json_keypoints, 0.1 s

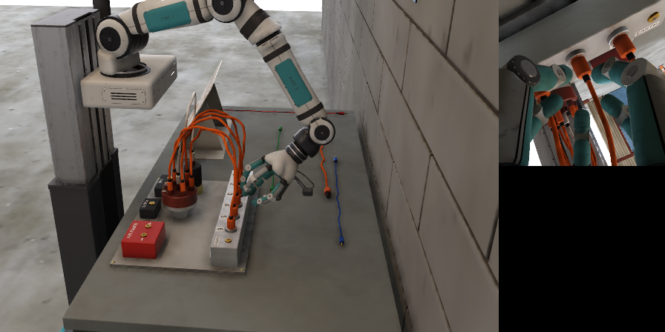R 454 -215 129, -70 -19 -69, -66 -20 72, 42, tips 0 -29 146, 27 -9 147, 17 24 146, -17 24 146, -28 -9 146. Base. Camera 572 -1530 832, -9 90 -42, 100 10 0
{"arm": {"points": [537.8, -192.6, 212.0, 474.3, -208.8, 106.8, 433.4, -221.1, 151.6], "thumb": [0.0, -28.8, 146.5], "index": [27.4, -8.7, 146.8], "middle": [16.9, 23.7, 146.3], "ring": [-16.9, 23.5, 146.3], "little": [-27.5, -9.0, 146.4]}, "base": [0.0, 0.0, 0.000]}

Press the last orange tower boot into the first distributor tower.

{"arm": {"points": [542.4, -191.9, 216.7, 479.0, -208.0, 111.3, 437.7, -220.4, 156.6], "thumb": [0.0, -28.9, 146.4], "index": [27.8, -8.8, 147.0], "middle": [17.6, 24.2, 147.1], "ring": [-17.0, 23.6, 146.2], "little": [-27.6, -8.9, 145.9]}}
